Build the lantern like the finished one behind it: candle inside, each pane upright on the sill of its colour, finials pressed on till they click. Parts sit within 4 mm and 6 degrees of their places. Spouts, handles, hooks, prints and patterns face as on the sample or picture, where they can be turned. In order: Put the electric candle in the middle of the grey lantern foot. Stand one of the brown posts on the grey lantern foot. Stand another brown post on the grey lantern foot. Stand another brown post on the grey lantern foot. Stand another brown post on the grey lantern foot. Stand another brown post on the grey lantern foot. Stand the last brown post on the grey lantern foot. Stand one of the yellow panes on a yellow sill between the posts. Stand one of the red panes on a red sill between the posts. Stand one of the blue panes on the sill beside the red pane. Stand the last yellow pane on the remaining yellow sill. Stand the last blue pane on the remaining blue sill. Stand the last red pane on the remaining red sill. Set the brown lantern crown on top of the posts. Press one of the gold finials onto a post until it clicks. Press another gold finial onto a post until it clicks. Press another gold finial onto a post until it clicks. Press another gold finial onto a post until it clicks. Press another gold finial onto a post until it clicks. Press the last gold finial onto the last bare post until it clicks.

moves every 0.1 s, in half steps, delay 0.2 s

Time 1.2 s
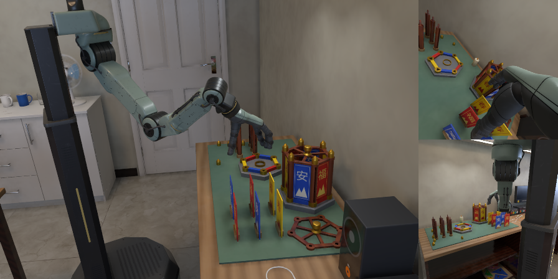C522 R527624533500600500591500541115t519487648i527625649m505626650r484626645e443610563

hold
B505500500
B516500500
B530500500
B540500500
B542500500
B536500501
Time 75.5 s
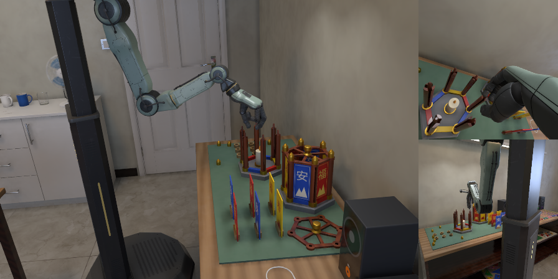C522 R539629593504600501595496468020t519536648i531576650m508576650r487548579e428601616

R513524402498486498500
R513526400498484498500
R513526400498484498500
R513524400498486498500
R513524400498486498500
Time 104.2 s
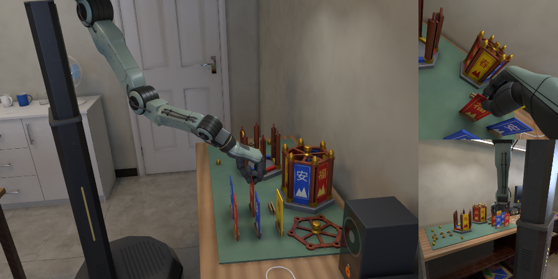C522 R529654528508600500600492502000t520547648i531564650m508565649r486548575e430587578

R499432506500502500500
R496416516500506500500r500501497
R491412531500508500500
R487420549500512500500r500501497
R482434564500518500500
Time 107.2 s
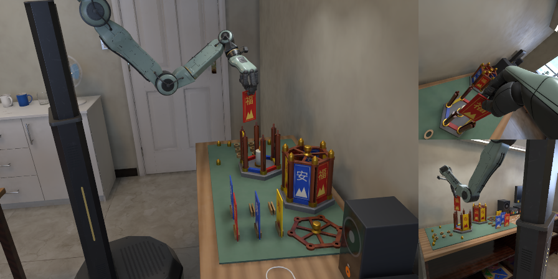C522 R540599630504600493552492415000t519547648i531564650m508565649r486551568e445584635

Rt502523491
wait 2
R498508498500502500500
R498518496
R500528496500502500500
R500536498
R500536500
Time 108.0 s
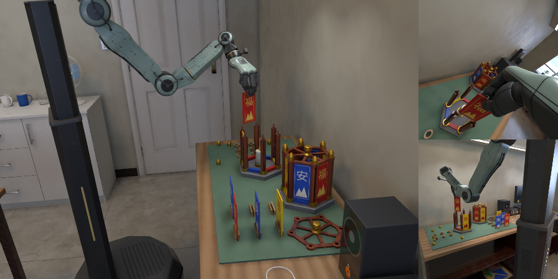C522 R539601630504600493551492414000t519547648i531564650m508565649r486551568e444585634

R498532500
R500520500
R500510500
hold
hold
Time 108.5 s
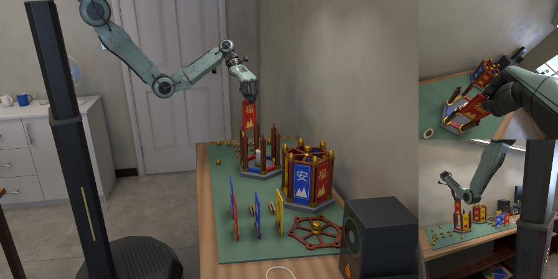C522 R539609629504600493551492414000t519547648i531564650m508565649r486551568e442587633

hold
R498512500
R498524500498500500500
R498542502498500498500
R498558502
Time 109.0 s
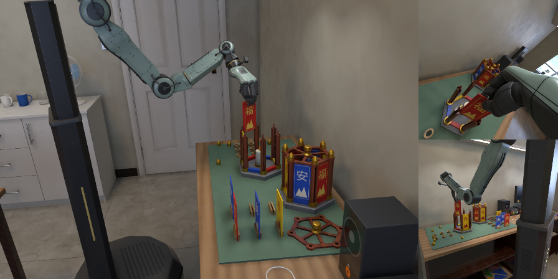C522 R539612629504600493551492414000t519547648i531564650m508565649r486551568e441587633

R500576500
R500586500
R500590500
R500584500
R500566500
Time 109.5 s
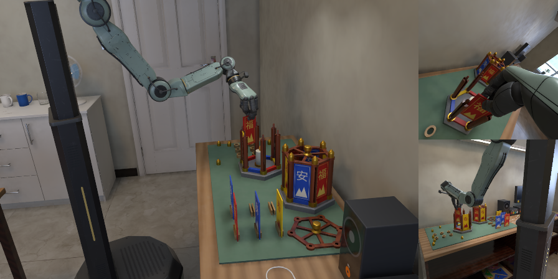C522 R539633630504600492551491414000t519547648i531564650m508565649r486551568e436590632

R498548500
R500528500
R500512498
R500502498
hold
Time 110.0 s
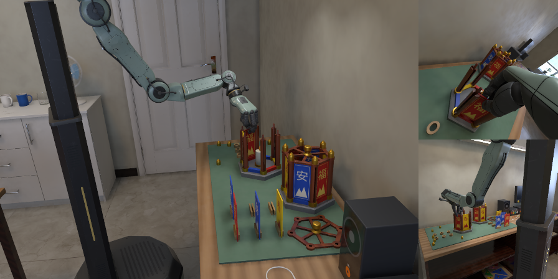C522 R539645630505600492551491414000t519547648i531564650m508565649r486551568e435591632

hold
Rt501518494i498491497m499492496
R500500500t500506498i499497499m500497499
Rt500499500i500501500m500501500
hold
Ri500501500m500501500
Rt500500499i500501500m500501500
Rt500498500i500503500m500503500
R500492500t500493500i500509500m500507500r500499503
R500480500t500490500i500509500m500508500r500498507
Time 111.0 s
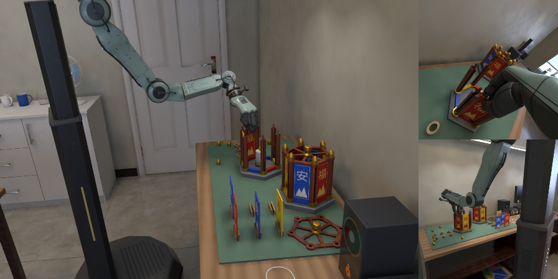C522 R539645629505600492551491414003t519545648i531567650m508568650r486551568e435591632

R500464500t500493500r500497508
R500448500r500498508
R500450500
R500464500r500500503
R500482500t500501500
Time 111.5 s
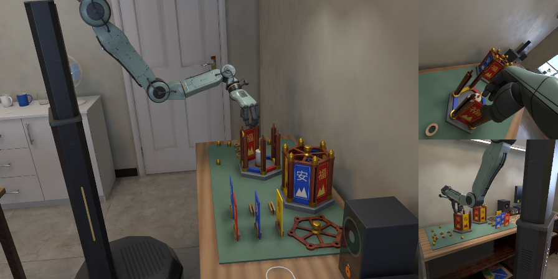C522 R539635629505600493551491414020t519536648i531575650m508575650r486548578e435591632

Rr500500501
hold
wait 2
B500500498
B500500495
R500498500 B500500489
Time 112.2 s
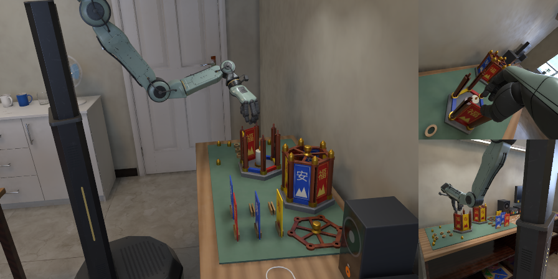C522 R539632629505600492551491414020t519537648i531576650m508575650r486548580e436590632

B500500484
B500500479
R500500498500502500500 B500500474
B500500469
B500500465
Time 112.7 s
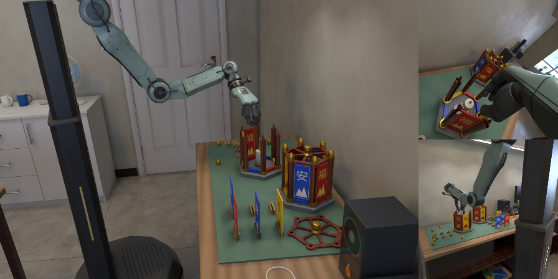C522 R540632618504600492544491411020t519537648i531576650m508575650r486548580e438590627

R500500498 B500500461
B500500457
B500500453
B500500449
B500500446
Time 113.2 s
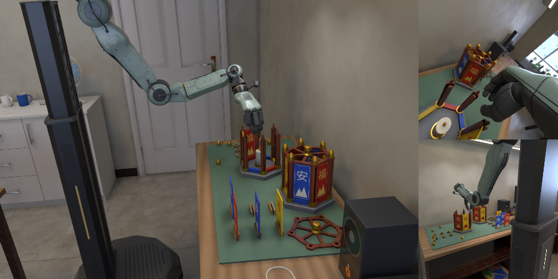C522 R540632591503600491530491405020t519537648i531576650m508575650r486548580e440590616

B500500443
B500500440
R499500498 B500500438
B500500436
B500500434
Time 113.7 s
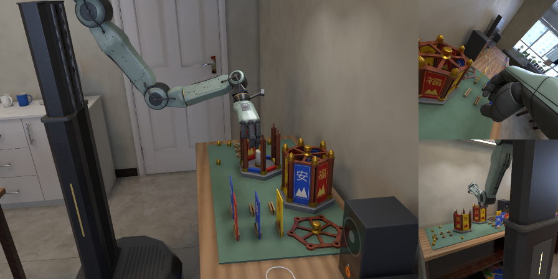C522 R532632553501600491508491401020t519537648i531576650m508575650r486548580e440590600

B500500432
B500500431
B500500430
B500500430
B500500430
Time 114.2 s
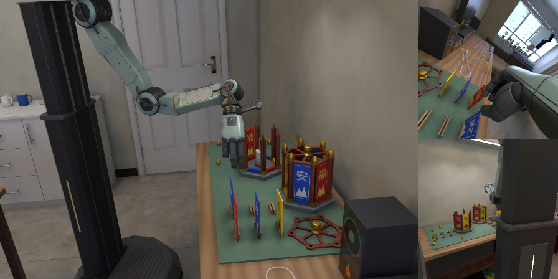C522 R512632512499600491482491402020t519537648i531576650m508575650r486548580e435590581

B500500431
B500500432
B500500432
B500500434
B500500435
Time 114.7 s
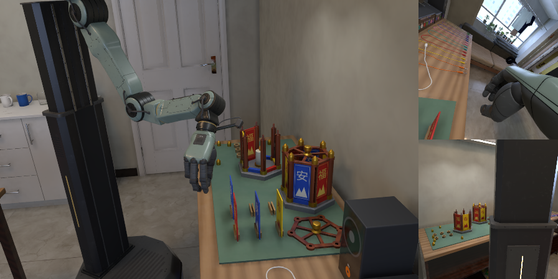C522 R482632478496600492457491410020t519537648i531576650m508576650r486548580e426590565

B500500438
B500500440
B500500443
B500500446
B500500450
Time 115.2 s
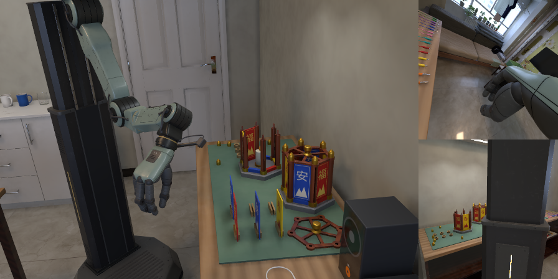C522 R448632455495600493437491423020t519537648i531576650m508576650r486548580e414590552

B500500453
R502500500 B500500457
B500500461
B500500466
B500500470
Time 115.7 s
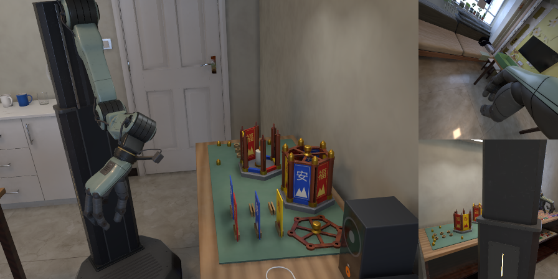C522 R420632443493600494424491435020t519537648i531576650m508576650r486548580e404590545

B500500475
R502500502 B500500479
B500500484
B500500490
R502500500 B500500495
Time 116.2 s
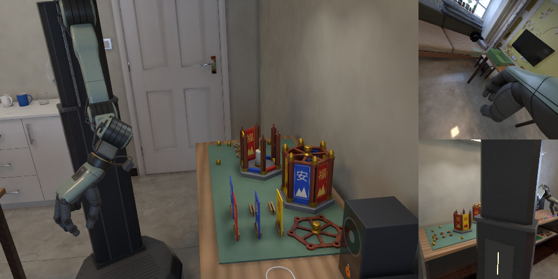C522 R405632439493600494419491442020t519537648i531576650m508576650r486548580e398590542

B503500498
B513500500
B526500501
B538500501
B547500501
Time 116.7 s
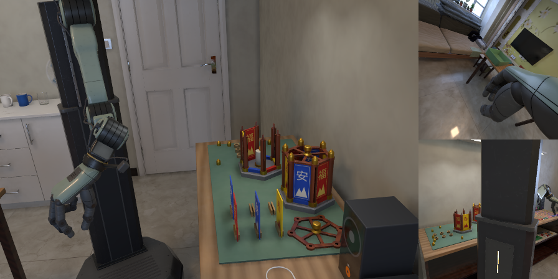C522 R406631435493600494418491443020t519537648i531576650m508576650r486548580e400590537

B551500501
B551500501
B546500500
B538500500
B527500500
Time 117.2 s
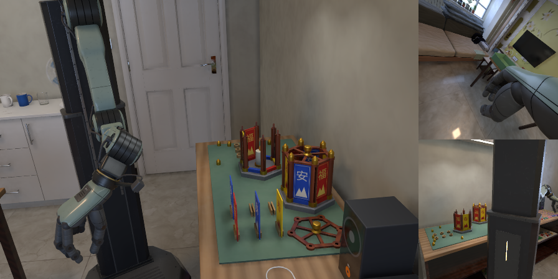C522 R420633410493600495418491443020t519537648i531576650m508576650r486548580e413590514

B514500500
B504500502
B500500507
B499500513
B500500520
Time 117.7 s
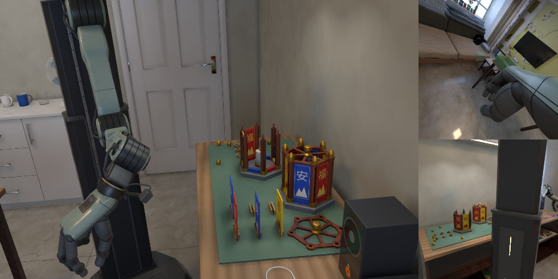C522 R425632405493600495419491442020t519537648i531576650m508576650r486548580e418590507

B500500526
R504500498 B500500532
R502498502500498500500 B500500537
B500500542
B500500548
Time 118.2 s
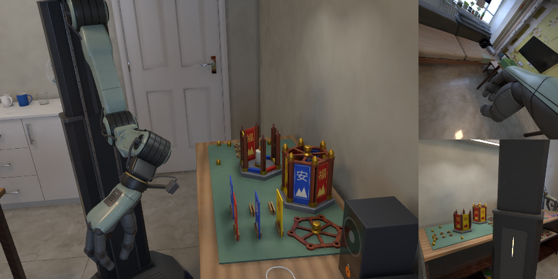C522 R443632409493600494426491434020t519537648i531576650m508576650r486548580e424590511

B500500552
B500500556
R502500500 B500500559
B500500563
B500500565
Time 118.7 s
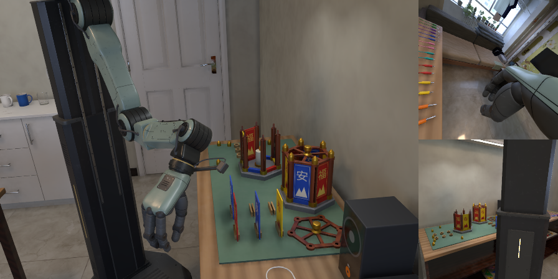C522 R475632424495600493441491420020t519537648i531576650m508576650r486548580e436590520

B500500566
B500500567
B500500569
B500500569
B500500568
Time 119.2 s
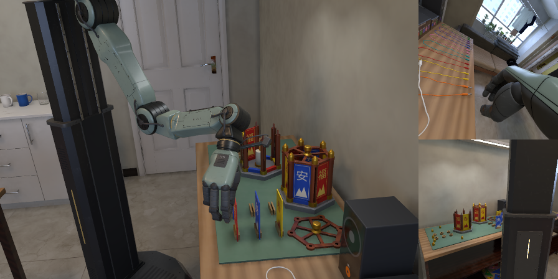C522 R510632451497600492463491407020t519537648i531576650m508576650r486548580e448590534

B500500566
B500500564
B500500562
B500500559
B500500555
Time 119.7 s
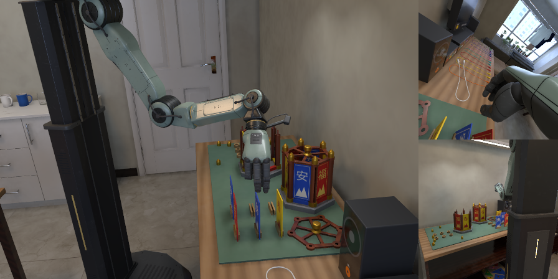C522 R536632486499600491488491401020t519537648i531576650m508576650r486548580e456590551

B500500551
B500500547
B500500542
R499500498 B500500537
B500500531
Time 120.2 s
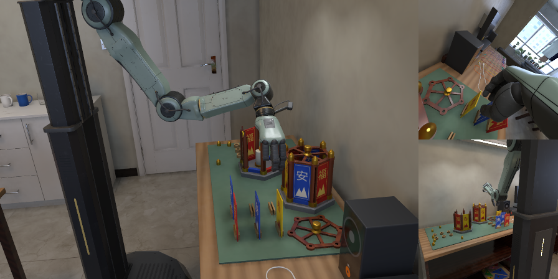C522 R550632516501600491507491401020t519537648i531576650m508576650r486548580e459590564

B500500524
B500500518
R499500498 B500500512
R498500496 B500500506
hold
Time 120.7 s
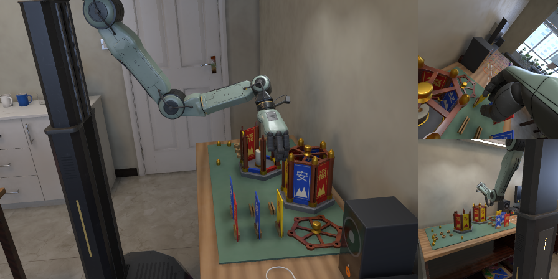C522 R554632530502600491515491402020t519537648i531576650m508576650r486548580e459590570

hold
hold
E512500
E539500
E571500
E594500
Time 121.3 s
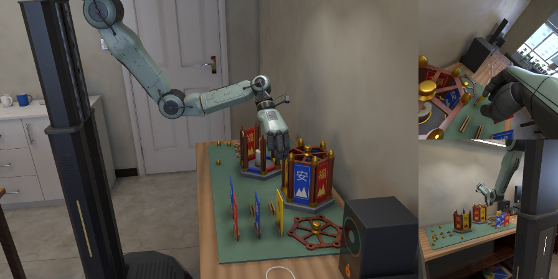C522 R554632530502600491516491402020t519537648i531576650m508576650r486548580e459590570

E598500
E580500
E549500
hold
hold
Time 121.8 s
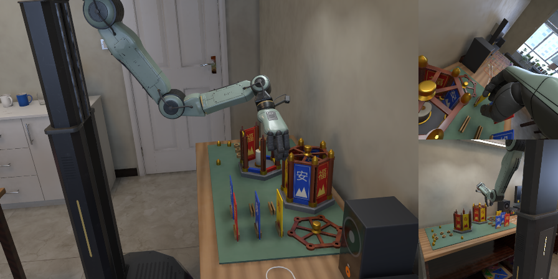C522 R554632530502600491516491402020t519537648i531576650m508576650r486548580e459590570

hold
R500500502
hold
hold
R496500500500496500500
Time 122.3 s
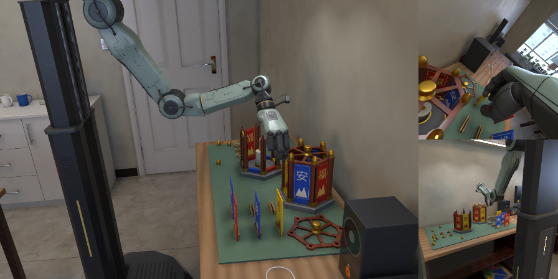C522 R554632530502600491516491402020t519537648i531576650m508576650r486548580e459590570

R490502499500492500500
R482506499500484500500
R476506499500476500500
R466510496500470500500
R460510498500466500500
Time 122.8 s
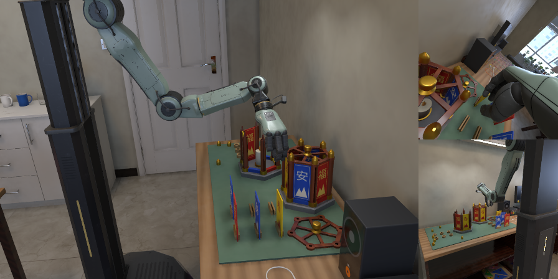C522 R551633530502600491525491403020t519537648i531576650m508576650r486548580e452594570

R458512498500464500500
R460512498500462500500
R460512500500462500500
R460512500500462500500
R460512498500464500500
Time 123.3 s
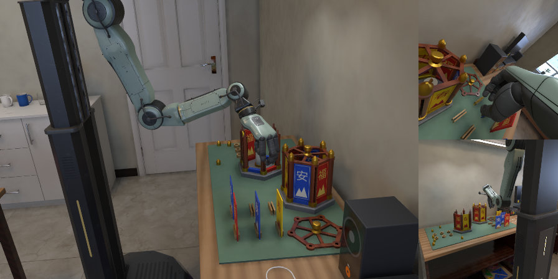C522 R541636530505600492556491417020t519537648i531576650m508576650r486548580e433601570

R460512498502464500500
R460512498502462500500
R458514498500462500500
R458514498500462500500
R460512498500464500500
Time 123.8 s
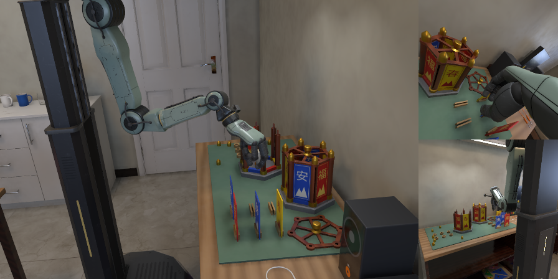C522 R530639529507600495581491442020t519537648i531576650m508576650r486548580e417604571

R460512498500464502500
R460512498500462502500
R462512498502462500500
R462512498502464500500
R466510498500468502500
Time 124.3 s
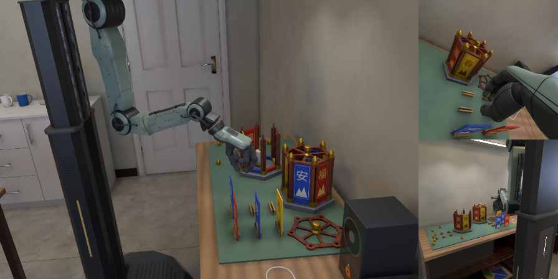C522 R519642529508600497596492475020t519537648i531576650m508576650r486548580e409605573

R472508499500474502500
R480506499500482500500
R488504499500488500500
hold
R498502500
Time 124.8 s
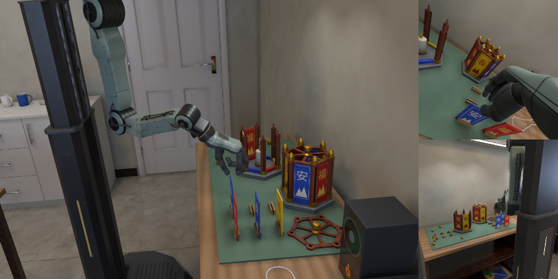C522 R511645529509600500600491499020t519537648i531576650m508576650r486548580e407605574

hold
R500500500
hold
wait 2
R498506496
R498514494500498500500
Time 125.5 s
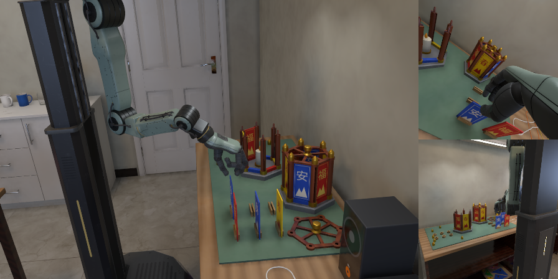C522 R511645529508600500600492500020t519537648i531576650m508576650r486548580e407605574

R498528494
R498538494t500501500i500497500m500498500
R498536498t500504500i500494500m500495500
R500526500i500494500
R500516500t500504500i500493499m500495500
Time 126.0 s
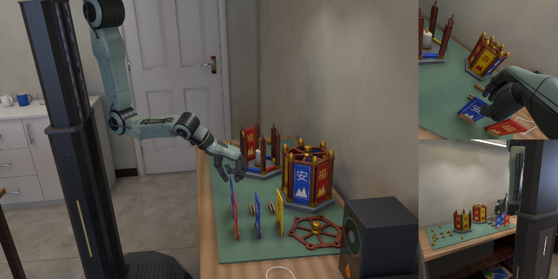C522 R510652527508600500600492501016t519538648i531573650m508574650r486548580e407605574

R500508500t500504500i500493499m500495500
Rt500504500i500494500m500495500
Rt500504500i500496500m500495500
Rt500504500i500497500m500495500
Rt501503499m500498499
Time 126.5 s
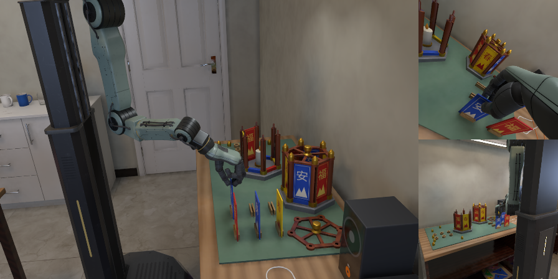C522 R510655527508600500600492501002t519544649i531564650m508566650r486548580e407605574

Rt502513495i498493497m500495496r500501497
Rt503522491i497489495m499491494r500500496
Rt503524491i497488495m499490495
Rm499490495r500500497
R500498500r500500497
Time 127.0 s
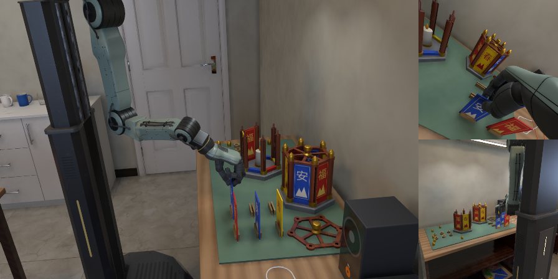C522 R510655527508600500600492501000t519546648i531563650m508564649r486548576e407605574

R500490502i497488495r500500497
R500476502r500501497
R500456502r500501497
R502434502500498502500
R507418514500494502500r500501497
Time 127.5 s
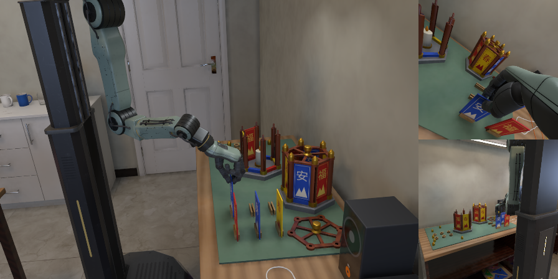C522 R510649528508600500600492501000t519546648i531563650m508564649r486549571e407605574

R515410529502492500500
R522418547502486500500
R529428564500480500500r500502498
R534436574500478500500
R536442580502478500500
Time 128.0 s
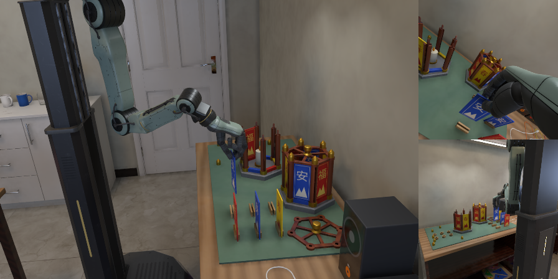C522 R515628538508600500599492512000t519546648i531563650m508564649r486551568e413605570

R536444580502476500500
R536444580502476500500
R536444580502476500500
R536444580502476500500
R538444580502476500500
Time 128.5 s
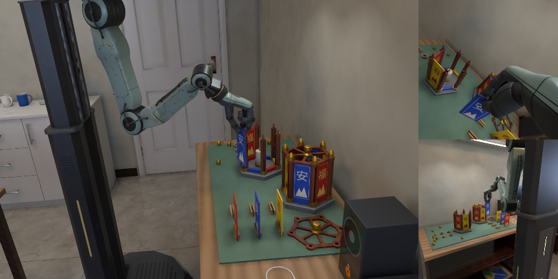C522 R524612560507600502594492533000t519546648i531563650m508564649r486552567e425603568

R538444580502476500500
R538446582502476500500
R538448582502476500500
R538456586502474498500
R539464588502474498500
